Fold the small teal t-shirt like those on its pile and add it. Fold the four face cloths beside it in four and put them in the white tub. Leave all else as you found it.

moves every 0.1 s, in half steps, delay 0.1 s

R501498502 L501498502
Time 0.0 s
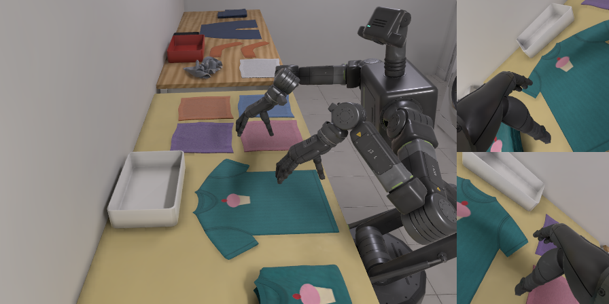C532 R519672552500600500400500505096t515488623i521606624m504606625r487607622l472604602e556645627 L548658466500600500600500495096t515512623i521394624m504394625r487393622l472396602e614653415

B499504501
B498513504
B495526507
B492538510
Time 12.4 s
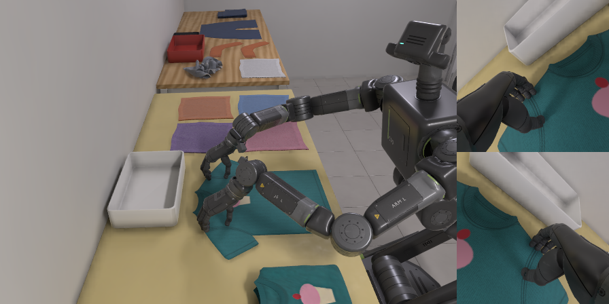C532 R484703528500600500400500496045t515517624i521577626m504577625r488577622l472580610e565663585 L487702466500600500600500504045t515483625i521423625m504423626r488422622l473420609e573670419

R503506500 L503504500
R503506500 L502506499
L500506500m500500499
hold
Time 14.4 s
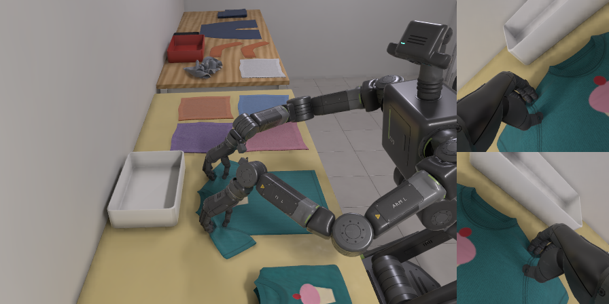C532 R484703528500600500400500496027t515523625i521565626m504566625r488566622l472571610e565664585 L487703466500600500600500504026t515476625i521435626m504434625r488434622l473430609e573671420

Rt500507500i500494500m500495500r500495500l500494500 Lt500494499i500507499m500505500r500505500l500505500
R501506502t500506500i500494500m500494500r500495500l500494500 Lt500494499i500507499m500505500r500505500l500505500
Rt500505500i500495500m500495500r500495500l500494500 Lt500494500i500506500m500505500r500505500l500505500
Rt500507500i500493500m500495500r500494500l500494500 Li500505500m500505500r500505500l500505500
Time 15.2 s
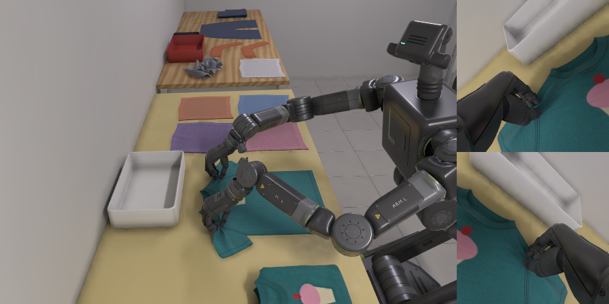C532 R484703528500600500400500496004t515534625i521552626m504554626r488552622l473556610e565664585 L487703466500600500600500504005t515467625i521448626m504446625r488446622l472443609e573670420

Rt500506498i500497499m500498499l500495499 Li500502500m500506500r500505500l500506500
Rt502520493i498490496m500495497 Lt501487496i499505498m500502498
R503506500t504534486i498483492m501492495 L504506499t503472491i498512495m500504497
Rt505543478i497478489m501489494 Lt505460482i497520491m501507495
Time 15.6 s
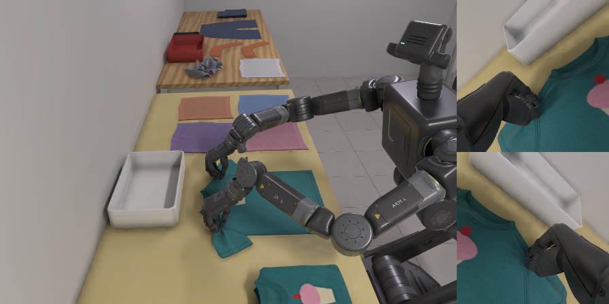C532 R484703528500600500400500496001t515534625i522550626m504551626r488547622l472550609e565664585 L486703466500600500600500504002t514468625i521450626m504451626r487452622l472450610e573670420

Lt506458479i498523489m501510495
Li498524488m501510494
hold
hold
hold
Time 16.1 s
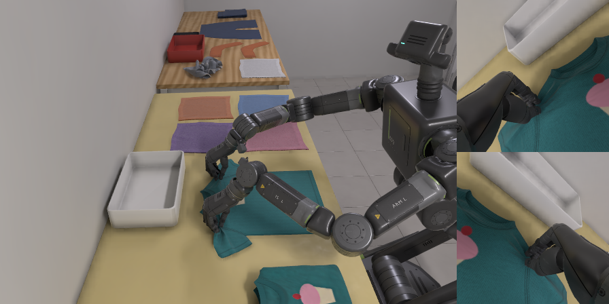C532 R484703528500600500400500496000t515536625i522551626m504551626r488547622l472549609e565664585 L487703466500600500600500504000t515463625i522449626m505449625r487453622l472451609e573671420

hold
hold
R501506502 L502508499
R501508502
L502506499
R501506502
hold
hold
hold
hold
hold
R501508502
hold
hold
L502508499
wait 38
R500492503500500500500 L502492499498500501500
R497476503500500503500 L499476498498500504500
R494454502500500506500 L495454497500500506500
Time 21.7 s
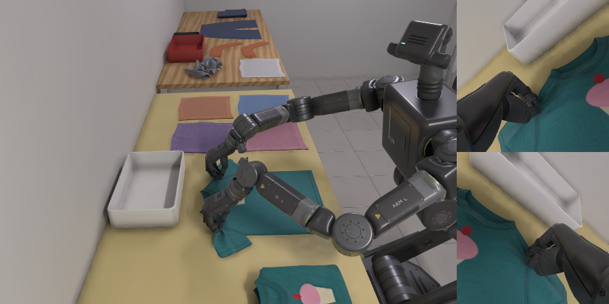C532 R484703528500600500400500496000t515537625i522551626m504552626r488547622l472549609e565664585 L487703466500600500600500504000t515463625i522449626m505448625r487453622l472451609e573670420

R496438501499500508500 L493438498499500508500
R496428501500500513500 L494428500499500514500
R494430502500500516500 L494430500499500517500
R491430502500500518500 L490428498500500518500
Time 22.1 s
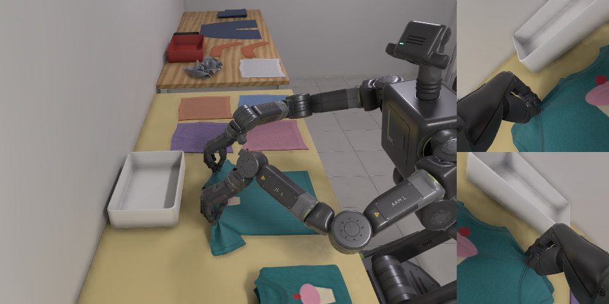C532 R482692528494600500400494496000t515537625i522551626m504552626r488546622l472549609e564660586 L485692466494600499600506504000t515463625i522449626m504448626r487453622l472451609e572667419

R490432501500500518500 L489430499500500518500
R489430499500500518500e494474505 L489430499500500518500
R489430499500500518500 L489430499500500518500
R489436499499500517500 L489436499499500517500e492476497
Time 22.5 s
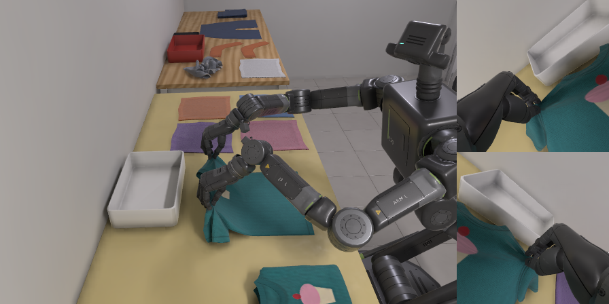C532 R480680529483599500402483496000t515537625i522551626m504552626r488546622l472549609e564656588 L482680466483599499598517504000t514463625i522448626m504448626r487453622l472451609e571664418

R489444499499500514500 L489444499499500514500e493478498
R492456499499500511500 L492456499499500511500e494482500
R494468500499500508500 L494468500501500510500
R497482500500500506500 L498482501
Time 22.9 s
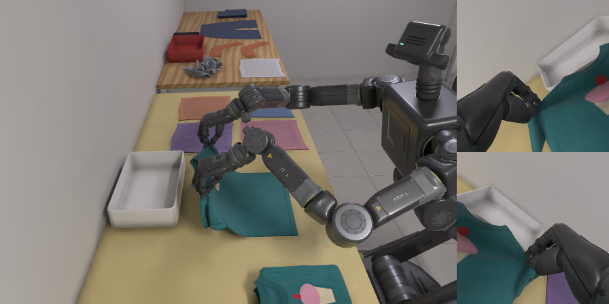C532 R477667528472596499404472496000t515537625i522551626m504552626r488546622l472549609e563652588 L479667465472596499596529504000t514462625i522448626m504448626r487453622l472451609e569659417

hold
hold
R503498500 L502498499
hold
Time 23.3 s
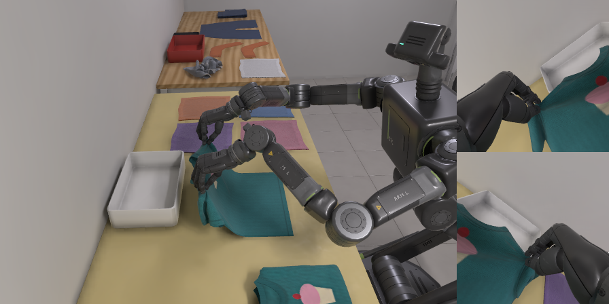C532 R476665528469595499405469497000t515537625i522551626m504552626r488546622l472549609e563651588 L478665466469595499595531504000t514462625i522448626m504447626r487453622l472451609e569659417

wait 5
L503498500
hold
hold
hold
hold
R503494500 L503494500
R503482500e502504487 L503482500e503500513
R504464499501500502500e507500478 L503464500e508492525
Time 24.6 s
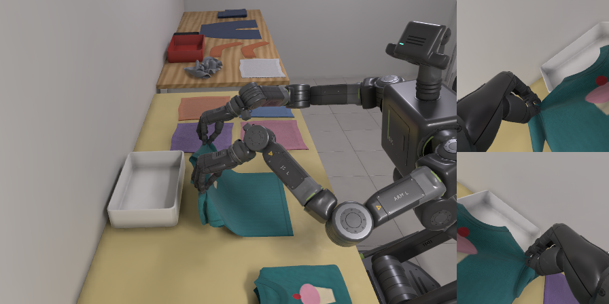C532 R476665528470595499405470497000t515537625i522551626m504552626r488546622l472549609e563651588 L478665466469595499595531504000t514462625i522448626m504447626r487453622l472451609e569659417

R506448500e511490470 L504448499500500503500e510480531
R506440500e512480468 L506440500e512468532
R503444500e512472471 L504444499e510462531
R500452500e512468474 L502452499e509460526
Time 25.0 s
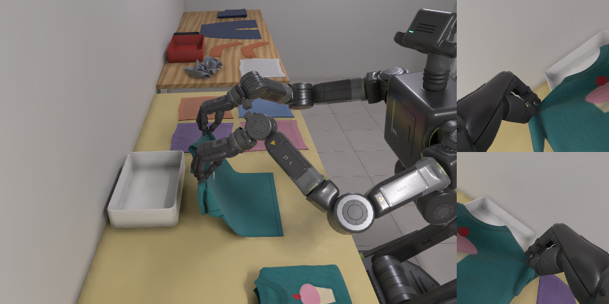C532 R477654528469595499405469496000t515537625i522551626m504552626r488546622l472549609e564649583 L479654466468595499595532504000t514462625i522448626m504447626r487453622l472451609e571655422

R500458500500500500500e513468478 L500458500e510462523
R500458500e512468480 L500458500e510460521
R501458502e512468480 L501458502e510460521
R503460500e512468480 L503460500e510462521
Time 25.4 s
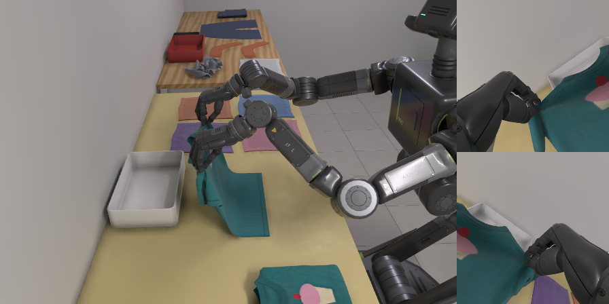C532 R476645528469595499405469496000t515537625i522551626m504552626r488546622l472549609e567643579 L479645466468595499595532504000t514462625i522448626m504447626r487453622l472451609e573647426

R502458499e510468475 L502458499e510462523
R500462500e512470474 L502462499499500498500e509464526
R500474500e512478474 L500472500e511470525
Re509494479 L501490502e507490520
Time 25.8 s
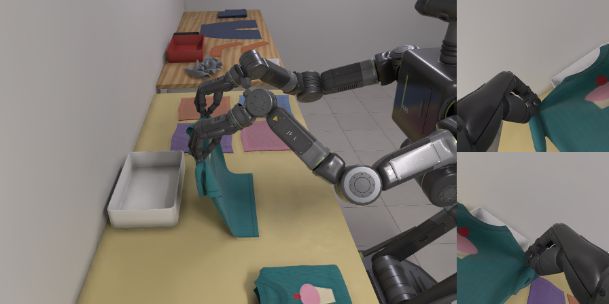C532 R476638528469595499405469496000t515537625i522551626m504552626r488546622l472549609e569636574 L479638465469595499595531504000t514462625i522448626m504447626r487453622l472451609e575640431

Le503502513
hold
R503494500500500500500 L502494499
R503494500
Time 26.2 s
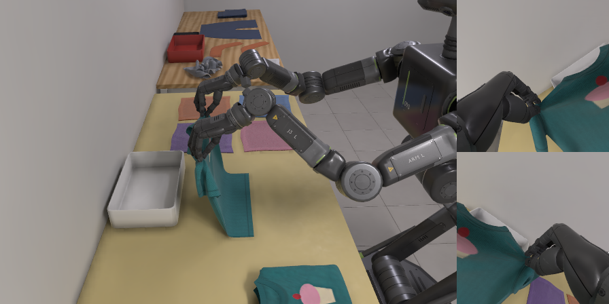C532 R476638528469595499405469496000t515537625i522551626m504552626r488546622l472549609e571636572 L478638466469595498595531504000t514462625i522448626m504447626r487453622l472451609e576639433

hold
hold
hold
R500488500500500506500 L500488500501500507500
R497480500499500514500 L497480500499500514500
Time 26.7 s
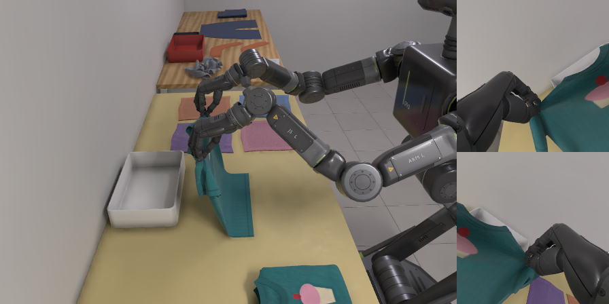C532 R476638528469595499405469496000t515537625i522551626m504552626r488546622l472549609e570636572 L478638466469595498595531504000t514462625i522448626m504447626r487453622l472451609e576639433

R496470501500500521500 L494470500500500521500
R494466500499500527500 L493464498499500527500e506504482
R493460501499500530500 L493462498499500530500e507506478
R490462501499500533500 L492462499499502533500
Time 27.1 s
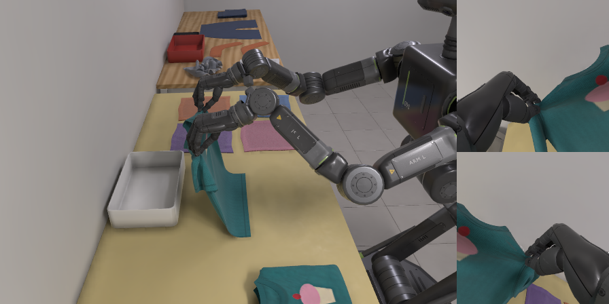C532 R474633528457590498410457497000t515537625i522551626m504552626r488546622l472549609e571637573 L476633465457590498590543504000t514462625i522448626m504447626r487453622l472451609e577640431

R490460501499500533500t506539479 L490462501500502531500
R490460501499500533500 L489460499500500531500
R490460501499500533500 L490460498499500533500
R490462501500500531500 L490462498499500533500i496525488
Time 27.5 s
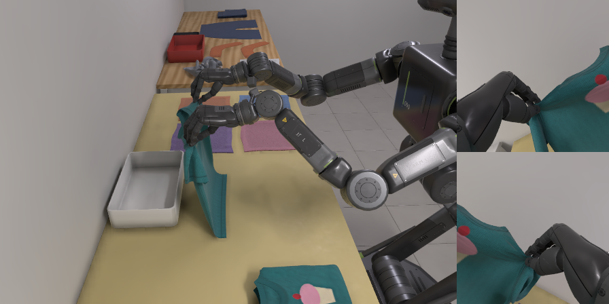C532 R471626528441581498420441497000t515538625i522551626m504551626r488546622l472549609e573640575 L474626465441580498580559503000t514461624i522447626m504447626r487453622l472451609e579642429

R487460500499500533500 L490460498499500533500
R489462499499500533500 L490462498500500531500
R490466501499500530500 L490466498499500530500
R493470501500500524500 L492470499499500527500
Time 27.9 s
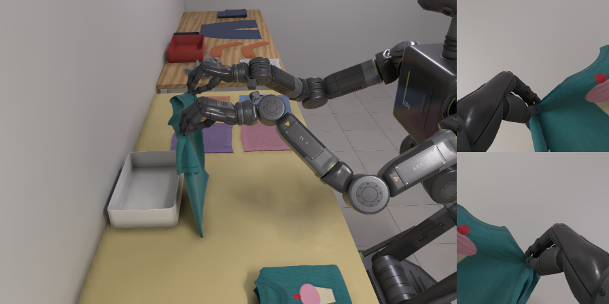C532 R468617528423563497437423498000t515538625i522551626m504551626r488546622l472549609e574643575 L470617465423563497563577502000t514460624i522447626m504446626r487453622l472451609e580645429

R494476500498500520500 L494474500500500521500e501502502
R497482500499500514500 L497482500499500514500e499496496
R500488500499500508500 L499488498499500508500e499494496
R501492502501500504500
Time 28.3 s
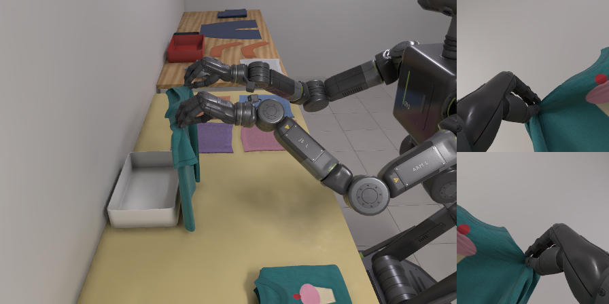C532 R466612528415552497448415498000t515538625i522552626m504551626r488546622l472549609e575645573 L468612465414551497551586502000t514460624i522447626m504446626r487453622l472451609e581646429

hold
hold
hold
hold
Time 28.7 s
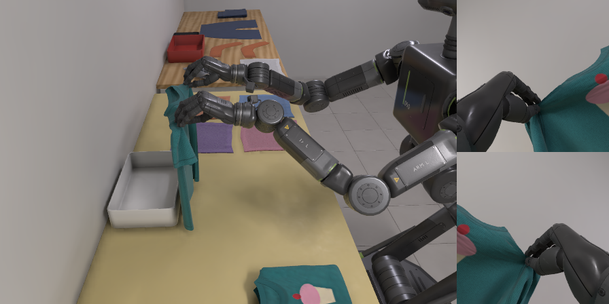C532 R465611528414550497450414498000t515538624i522552626m504551626r488546622l472549609e575645573 L468612465413550497550587502000t514460624i522447626m504446626r487453622l472451609e581646429

hold
R503496503
hold
hold
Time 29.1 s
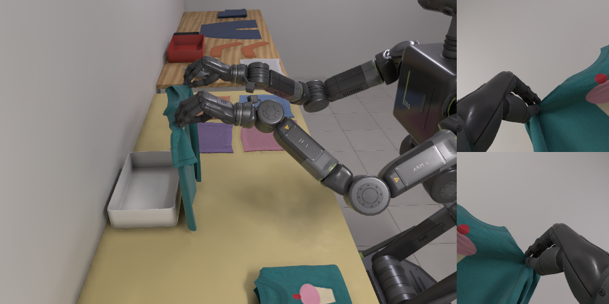C532 R465611528414550497450414498000t515538624i522552626m504551626r488546622l472549609e575645573 L468612465413550497550587502000t514460624i522447626m504446626r487453622l472451609e581646429

R503496500
hold
hold
hold
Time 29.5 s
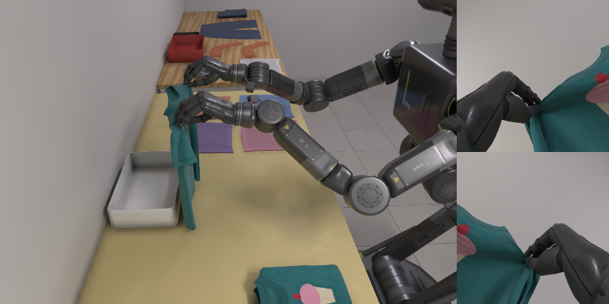C532 R465611528414550497450414498000t515538624i522552626m504551626r488546622l472549609e575645573 L468612465413550497550587502000t514460624i522447626m504446626r487453622l472451609e581646429

hold
hold
hold
hold
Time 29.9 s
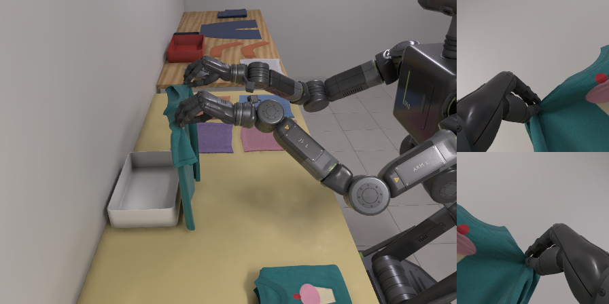C532 R465611528414550497450414498000t515538624i522552626m504551626r488546622l472549609e575645573 L468612465413550497550587502000t514460624i522447626m504446626r487453622l472451609e581646429

hold
hold
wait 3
R508512501 L507510499
R513526500 L513524500
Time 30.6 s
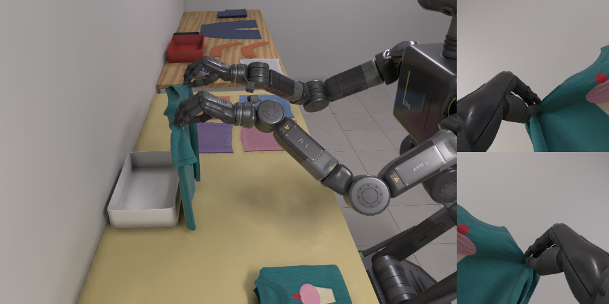C532 R465611528414550497450414498000t515538624i522552626m504551626r488546622l472549609e575645573 L468612465413550497550587502000t514460624i522447626m504446626r487453622l472451609e581646429

R518542500498500501500 L518540500
R523546502 L523544499
R530552501 L528552499
R533552501e530540511 L534550500
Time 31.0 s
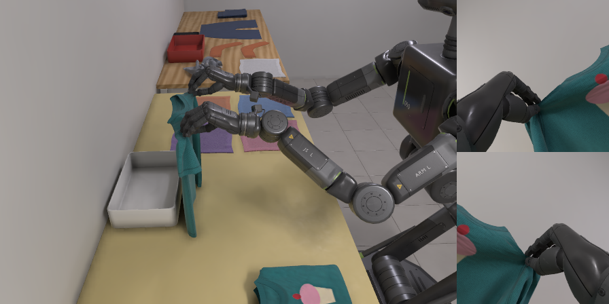C532 R468619528413550496450413498000t515538624i522552626m504551626r488546622l472549609e579651573 L471619465413550497550587502000t514460624i522447626m504446626r487453622l472451609e585652429

R538552502e532540512 L538550502
R541548502e534540513 L541548502
R545546501e539540512 L544546502
R548544501e540538510 L548544501
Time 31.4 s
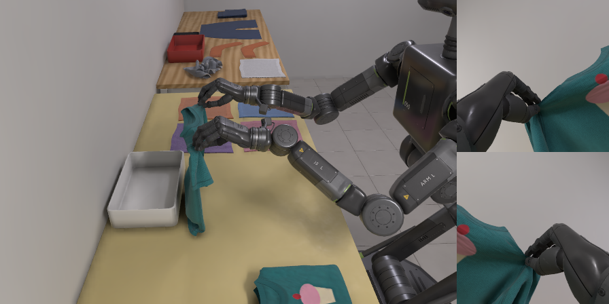C532 R476631529413550496450413498000t515538624i522552626m504551626r488546622l472549609e586660576 L479631465413550497550587502000t514460624i522447626m504446626r488453622l472451609e592661428

R551544501e542538512 L550542500
R552544503e544536512 L552544500
R552542503e547536512 L554542501
R552540503e549534511 L554540501
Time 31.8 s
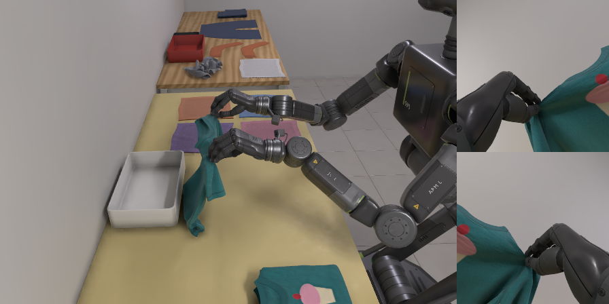C532 R485639529413550497450413498000t515538624i522552626m504551626r488546622l472549609e594668578 L487639465413550497550587502000t514460624i522447626m504446626r488453622l472451609e601669426

R555542503e549532511 L554542501
R555542503e552530511 L554542501
R552542503e552528508 L552542503e553528494
R549542502e551526507 L551542501500498500500e550524494
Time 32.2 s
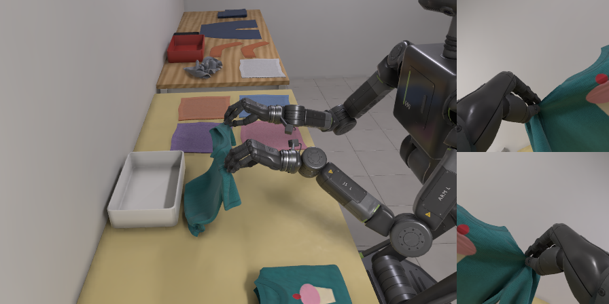C532 R496648529413550496450413498000t515538624i522552626m504551626r488546622l472549609e605674581 L498648466413550497550587502000t514460624i522447626m504446626r488453622l472451609e612675425

R549542502 L549544502499498498500e551524496
R549542502500500497500 L548544501500500497500
R549542502 L548542501500500497500
R549544502500500497500 L550542500500500497500
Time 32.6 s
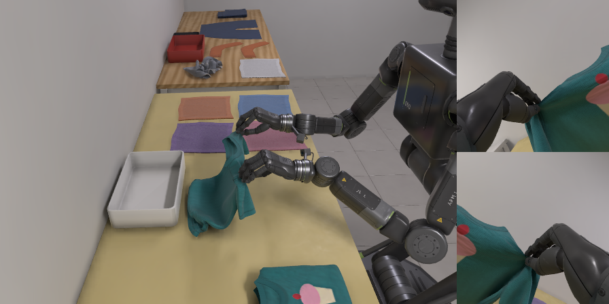C532 R507658530414551496449414498000t515538624i522552626m504551626r488546622l472549609e615679582 L509658466414551497551586502000t514460624i522447626m504446626r488453622l472451609e622680424

R549544502500500497500 L551544501500500497500
R548544501502500496500 L549544502500500497500
R548544501500500494500e549510508 L548544501499500496500
R548544501e550508510 L548542501
